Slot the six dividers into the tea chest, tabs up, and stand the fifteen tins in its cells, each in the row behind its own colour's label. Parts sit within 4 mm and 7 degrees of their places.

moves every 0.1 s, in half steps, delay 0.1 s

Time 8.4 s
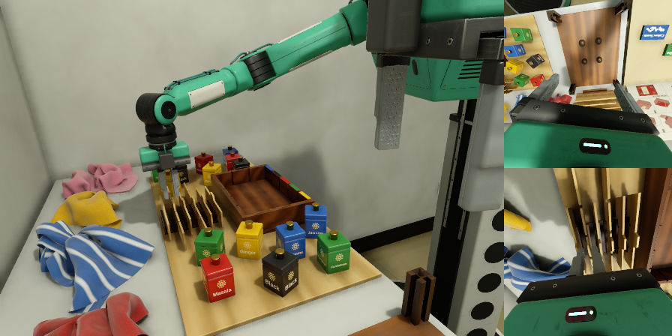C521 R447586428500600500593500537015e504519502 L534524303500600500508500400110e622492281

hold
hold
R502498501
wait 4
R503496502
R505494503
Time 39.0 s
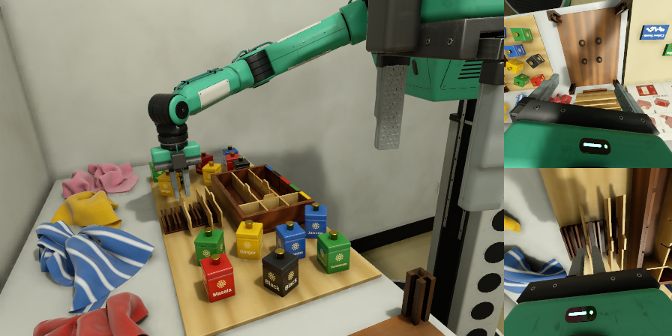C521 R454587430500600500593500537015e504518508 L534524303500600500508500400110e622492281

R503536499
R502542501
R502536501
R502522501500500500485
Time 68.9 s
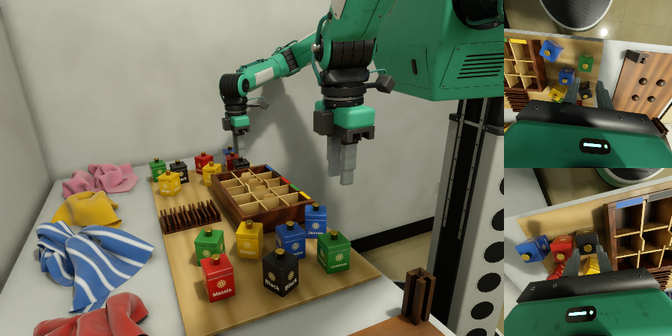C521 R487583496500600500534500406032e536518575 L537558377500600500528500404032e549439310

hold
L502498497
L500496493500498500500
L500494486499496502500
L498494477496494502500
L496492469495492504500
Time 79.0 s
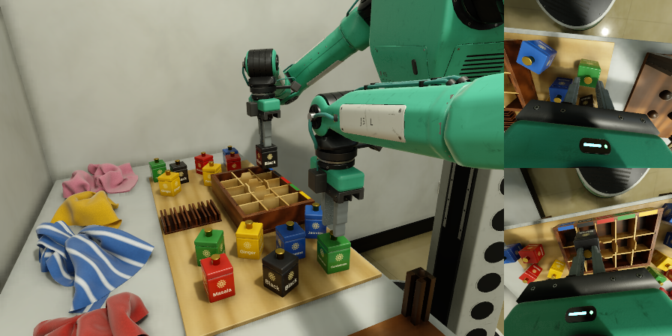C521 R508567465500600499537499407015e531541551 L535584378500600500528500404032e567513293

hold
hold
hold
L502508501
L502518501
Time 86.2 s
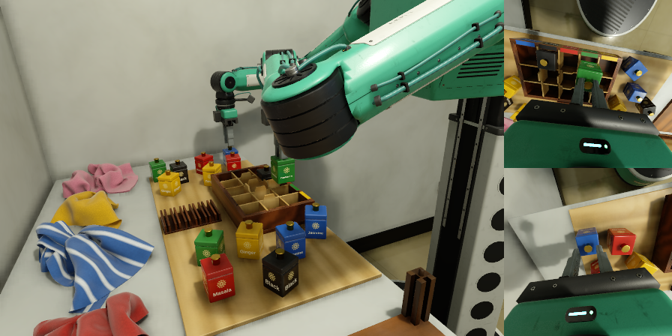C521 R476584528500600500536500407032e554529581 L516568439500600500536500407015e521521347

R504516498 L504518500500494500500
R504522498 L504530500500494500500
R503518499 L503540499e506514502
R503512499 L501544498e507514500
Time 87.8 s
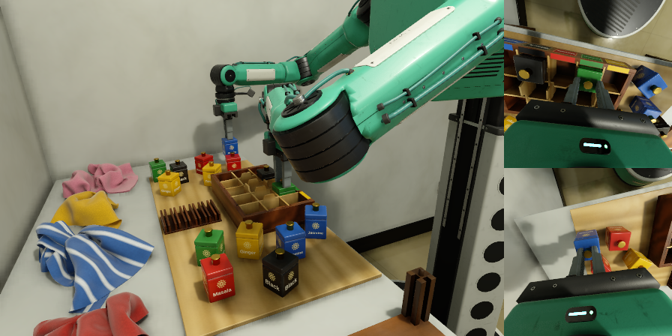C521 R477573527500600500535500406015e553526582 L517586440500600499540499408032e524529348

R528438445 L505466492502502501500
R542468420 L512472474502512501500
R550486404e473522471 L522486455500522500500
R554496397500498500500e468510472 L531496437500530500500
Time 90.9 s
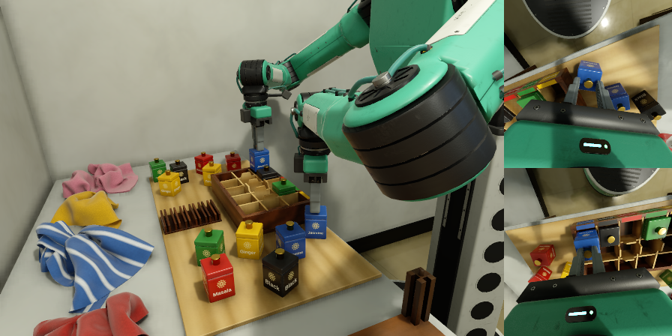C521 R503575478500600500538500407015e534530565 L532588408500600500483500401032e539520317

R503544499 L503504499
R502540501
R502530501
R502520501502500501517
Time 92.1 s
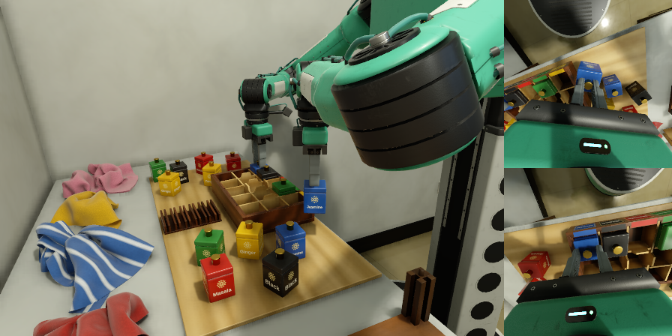C521 R503585478500600500538500407032e537534565 L530569410500600500486500401015e534511318

R477470518500494500500 L453468574498482499500
R457486534500488500500 L443488589500480500500
R436496552498480499500 L440496594501478503500
R421496561500474500500 L440498594501478503500
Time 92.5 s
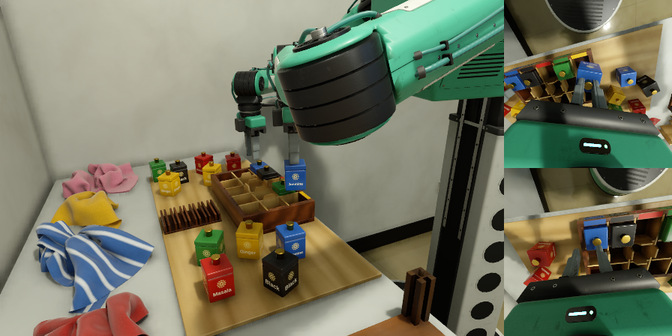C521 R494581484500600500546500411032e536529568 L519565428500600499500499400015e522512336

R413496566500474500500 L440498594501478503500
R412498567500474500500 L440498594502478501500e466500594
R412498567499474502500 L438498593502478501500e470496595
R413496566499472502500 L439500592501478503500e477498595
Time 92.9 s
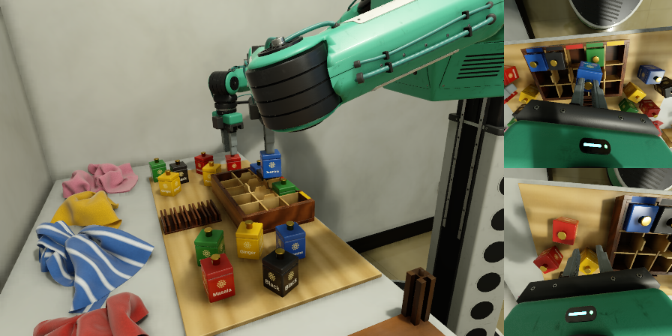C521 R477581497501600500560499420032e535525570 L507565445501600499514499401015e516513351

R418496562502474501500 L441500588501478503500e484500596
R428498554502478501500 L443498585501478503500e489498592
R441502543501482503500 L451498573501482503500e492496583
R455502533501486503500 L460500560501486503500e497496564
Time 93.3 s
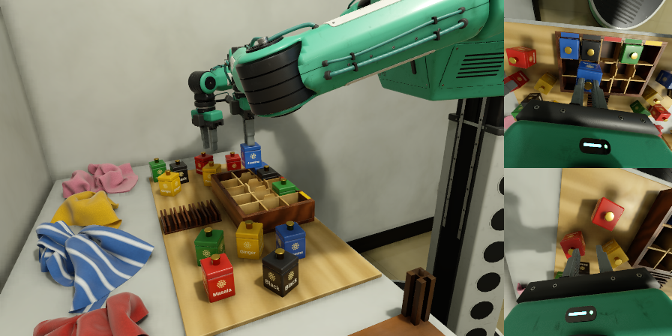C521 R459581511500600500574499433032e532520569 L494565466500600499531499405015e512512376

R473504521502490501500 L471504541502488501500
R485504512502494501500 L480506528502492501500
R493504503 L491506513
R500502500 L498504503
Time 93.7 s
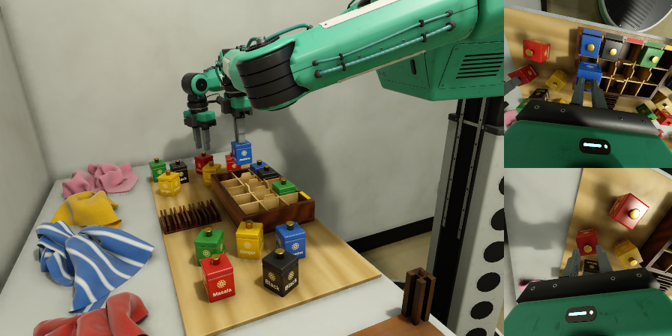C521 R454583514500600500578500437032e531520568 L489566473500600499537499407015e512512383

R502500497500500500500 L501504498
L501502498
R501498498
hold
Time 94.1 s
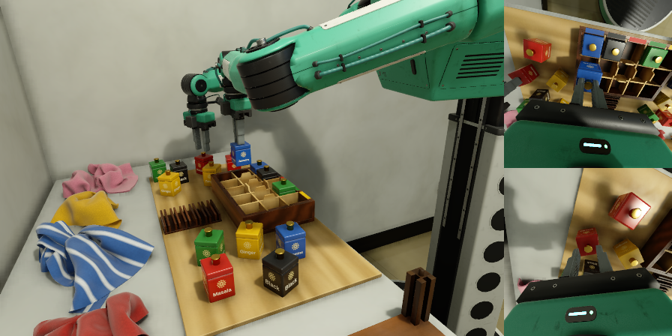C521 R454583514500600500578500437032e531520568 L488567473500600499537500407015e512512383

hold
L504498498
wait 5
L502498497
hold
hold
hold
R502508497 L504508498500498500500
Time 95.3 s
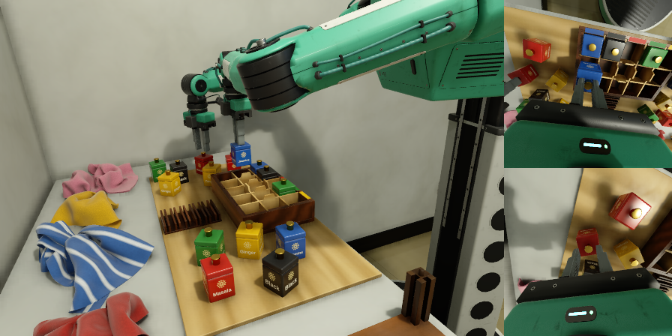C521 R454583514500600500578500437032e531520568 L489567473500600499537500407015e512512383

R502518497 L507520497
R502522497 L506532499
R501520498 L501540498
R504514498 L501544498
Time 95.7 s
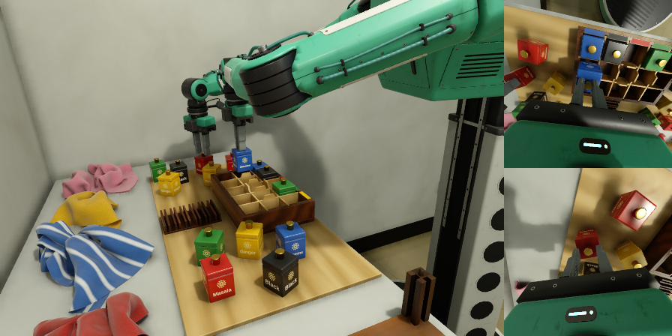C521 R454588514500600500578500437032e531522567 L489574473500600499537499407015e513516384

R504508498500500500468 L504546498
L504544498
L503540499e506514506
L499530497
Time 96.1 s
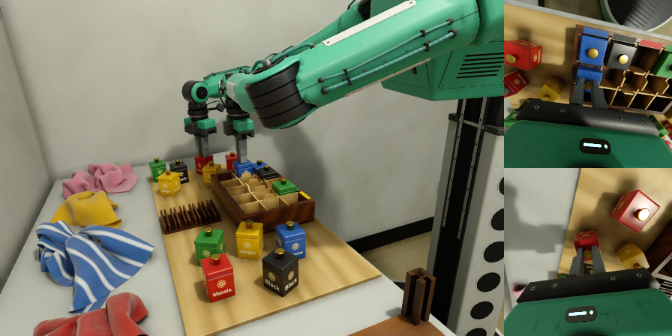C521 R454589514500600500578500437015e531523567 L489584473500600499537499407015e515520384

L499518497500500500517
L501508498
R501494498 L503502499
R501472498e493484503
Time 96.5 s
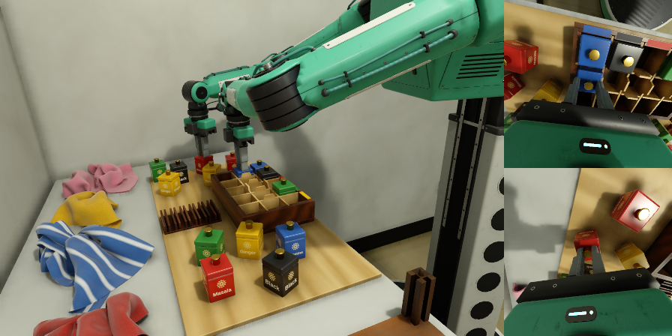C521 R454588514500600500578500437015e531523567 L489587473500600499537499407032e515521385

R501442498
R504412498 L502498497
R511400490500502500500 L502494497
R524414473500506500500 L502478497
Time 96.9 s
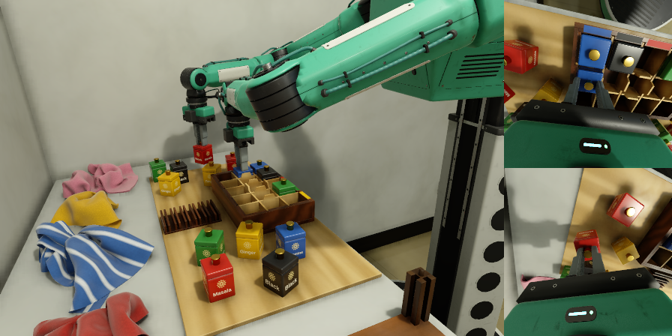C521 R454576513500600500578500437015e530518569 L489587473500600499537499407032e515521385

R543438454500510500500 L501462491502502501500
R561466434500514500500 L496468469502506501500
R574486421500518500500 L493484444500510500500
R580496416500518500500 L490496415500514500500e499490428
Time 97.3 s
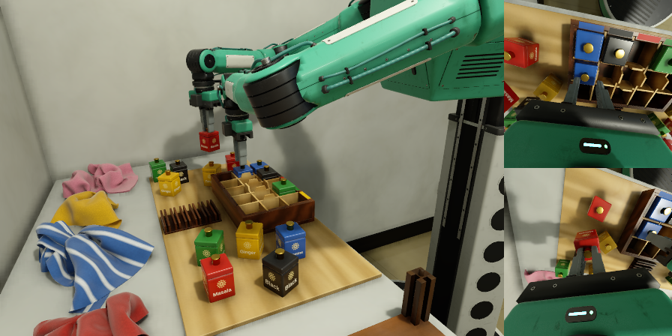C521 R466565501499600500571500429015e530516570 L488581467500600500534500406032e514519378

R580496416501518498500 L486498396500518500500e502488411
R580498416499518497500 L484500388500520500500e508488403
R581500414498520499500 L484500388500522500500
R582500417500520500500 L484498388500520500500
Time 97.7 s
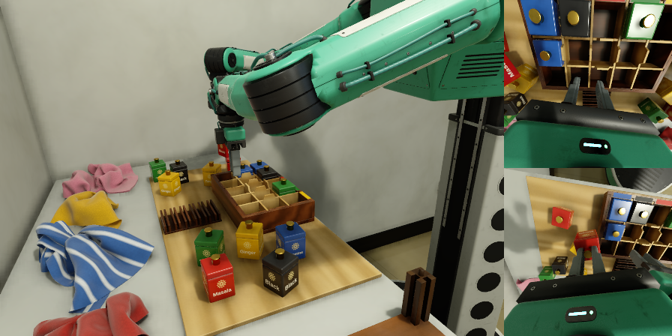C521 R483565483500600500560500420015e528522565 L485581444499600500520500402032e516516357

R582498417500518500500e480526457 L484498388500520500500
R580498416500518500500e477526450 L484498388498520499500
R577498416500518500500e470514450 L484498388498520499500
R573498423498518499500e467504448 L483500389500520500500
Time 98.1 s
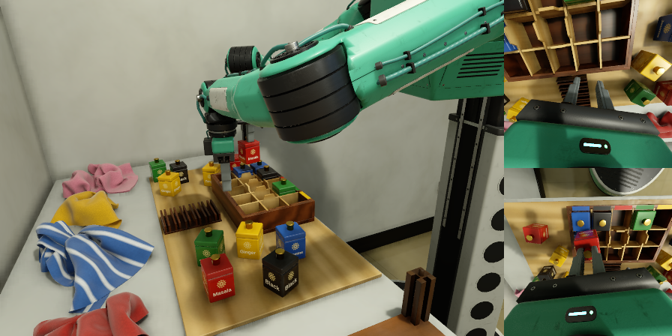C521 R500565466499600500549501413015e523526555 L481581421500600500505500400032e521513338

R565496432498516499500e466494452 L483500389500520500500
R553500446500512500500e469490459 L483498392500520500500
R543504459500508500500e478496467 L485498400500518500500
R529506473498506499500 L488500414500516500500
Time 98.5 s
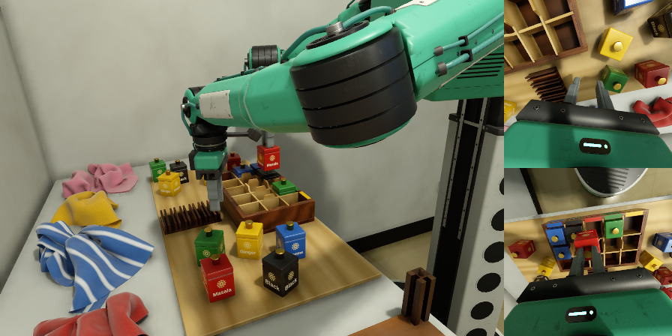C521 R511565454499600500540501408015e517525546 L477581398500600500490500400032e529510323

R517508485498504499500 L490502430500512500500
R508506495 L493506451500510500500
R503504499 L494510468
L498510485498502499500
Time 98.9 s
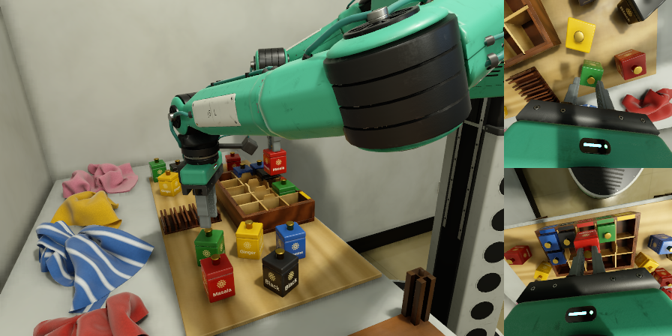C521 R513567452500600500538500408015e517527545 L476582387500600501483501401032e534509317

L502506494
L503502499
L502500501
hold
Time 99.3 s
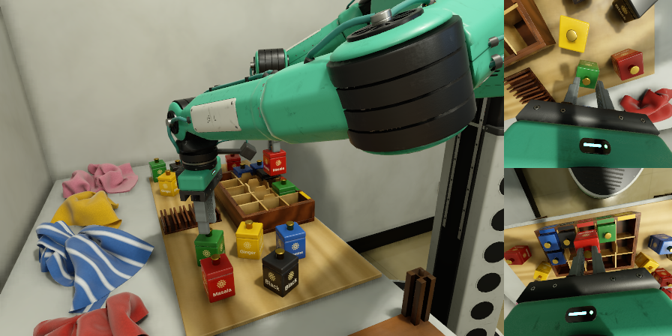C521 R513567452500600499538500408015e517527544 L475584385500600500483500401032e534509316

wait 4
L502498504
hold
hold
hold
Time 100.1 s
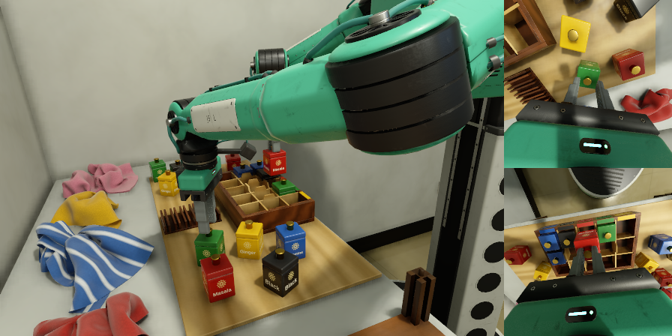C521 R513567452500600499539500408015e517527545 L475584386500600500483500401032e534509317

R502508501500502500500 L501506503
R502520501 L501516506
R502534501 L501520506
R502542501 L502518501e496504507
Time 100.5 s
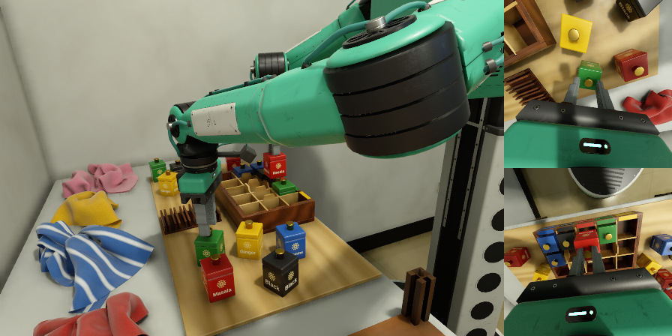C521 R513571452500600500538500407015e519529545 L475587386501600500483500401032e534511318

R502546501500502500500 L502512501
R503546502 L502506501501500503468
R502544501
R504542500 L503500499
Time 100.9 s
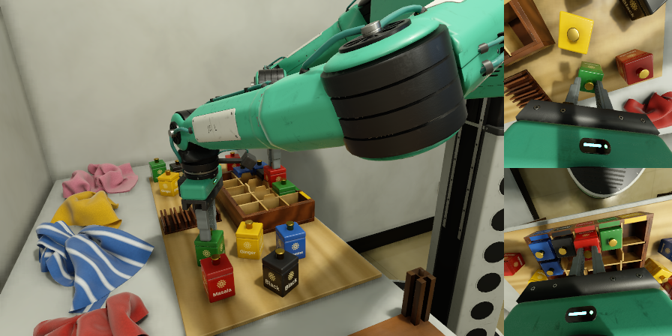C521 R513581452500600500537500407015e521533545 L475589386499600500483500401016e534511318

R503530499
R502520501500500500517 L502500501
R502510501
L502494501
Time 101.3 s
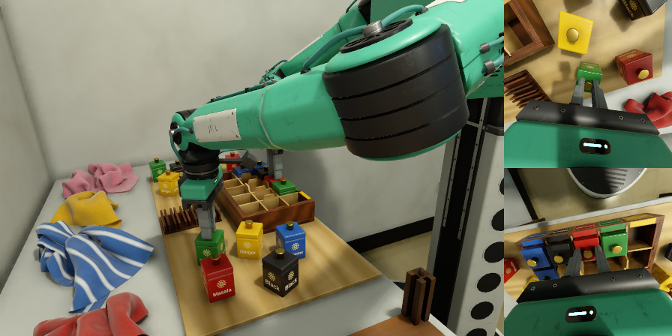C521 R513586452500600500537500407032e523535545 L475589386500600500483500401015e534511318

L502470501
L502440501
L503414502
R502496501 L506402509498498499500
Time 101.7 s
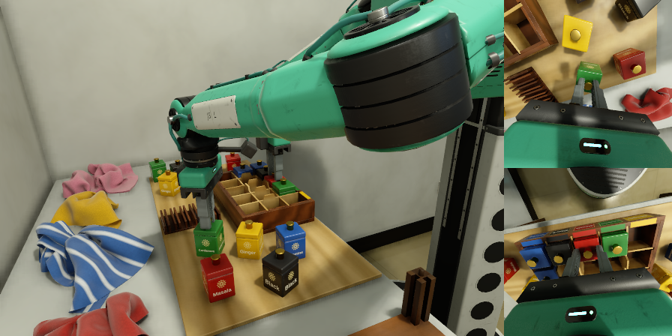C521 R513586452500600500537500407032e523535545 L475578387499600500483500401015e534507316

R501478503 L519416529498490499500e485462505
R497464508 L535438553501482498500
R488470526500502500500 L549466576500476500500
R474486548500504500500 L556486590500470500500
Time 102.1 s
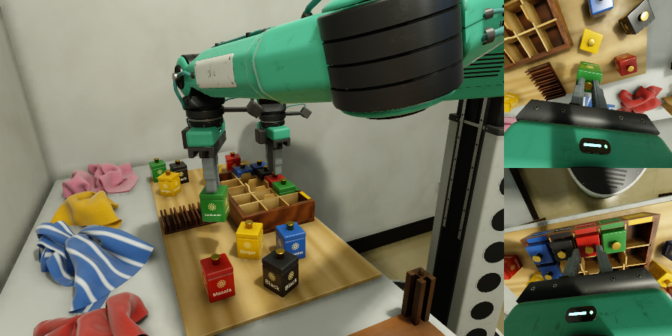C521 R512581454500600500536500407032e522532547 L481565397499600500494500400015e530502318

R460496574500506500500e520468562 L562496596498468499500
R451498592500508500500 L562498596500468500500
R446498599500508500500 L561498594500468500500
R446498599502508501500 L561498591501468498500e468518565
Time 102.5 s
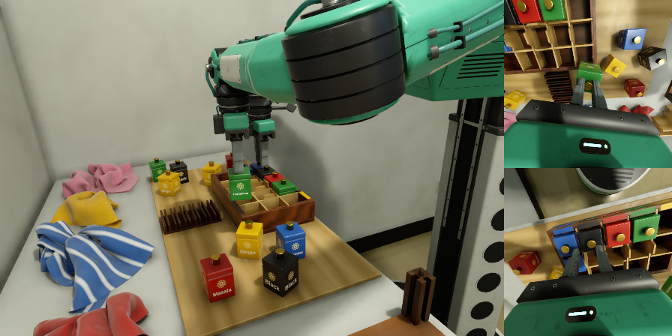C521 R502581472500600500532500405032e528526562 L494565417499600499518499402015e524506330

R445498598502508501500 L553498581501472498500
R446498596500508500500 L544500568500476500500
R447498594500508500500 L534502550500482500500
R450498589500508500500 L527506536500488500500
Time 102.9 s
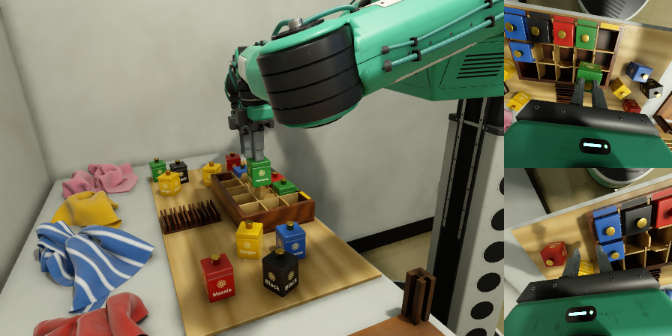C521 R490581493500600500526500403032e536519574 L503565432500600499535499406015e519510341

R457498579502506501500 L516506520502492501500
R464500565502506501500 L507506507
R473502547 L503504499
R482506531e505490508
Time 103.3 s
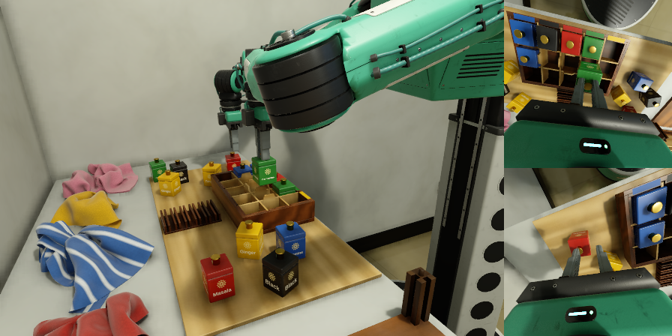C521 R481581507500600500522500402032e540516579 L505567435499600500539500408015e518511344

R492508516 L503500499
R498506506 L503500499
R503504499500502500500
R501502498
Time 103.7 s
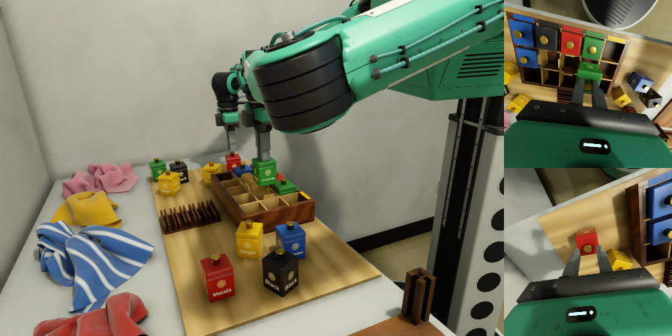C521 R480583510500600500522500402032e541515580 L505567435500600500539500408015e518511344

hold
hold
R504498498
hold
hold
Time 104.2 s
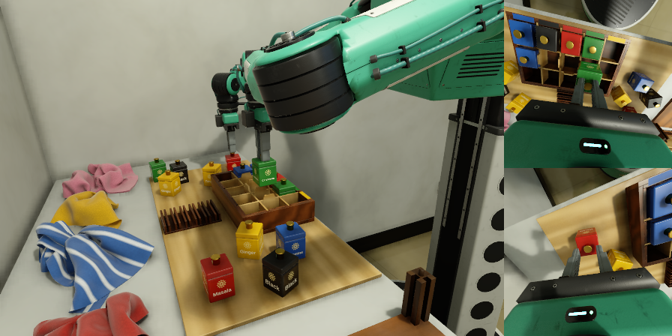C521 R480583509500600500521500402032e541515580 L505567435500600500539500408015e518511344

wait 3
L502498497
L503498495
hold
hold
L501498498
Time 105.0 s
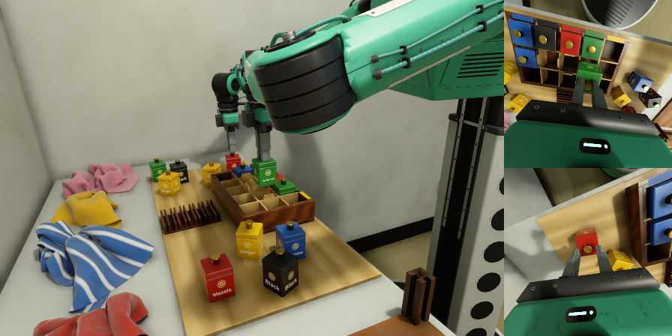C521 R480583509500600500521500402032e541515580 L505567435500600500539500408015e519511343

R501500498 L501500498
R501508498 L501508498
R501516498 L499520497
R503520499 L498532499
R503518499 L500540500
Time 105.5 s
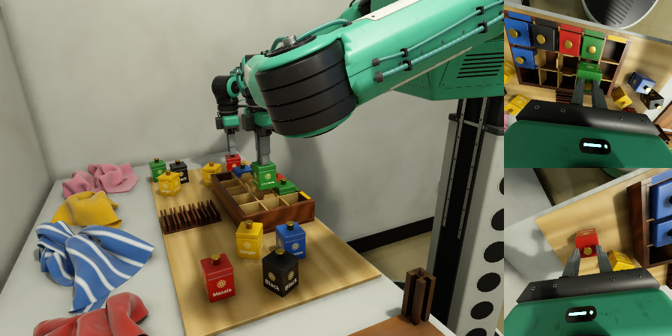C521 R480587509501600500521500402032e541517579 L504571435500600500539500408015e519514344

R503512499 L503546499500500500500
R501506498502500501468 L504546498e505518503
R501502498 L501544498
L501540498
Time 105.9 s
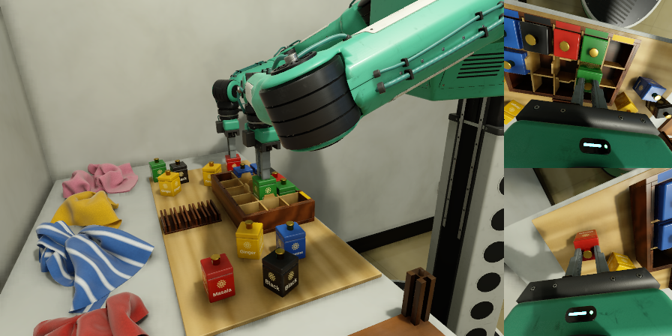C521 R480589509500600500521500402016e541517579 L504580435500600499539499408015e520517344

R503500499500500500500 L501530498
L501520498500500500517
L501510498
R503494499
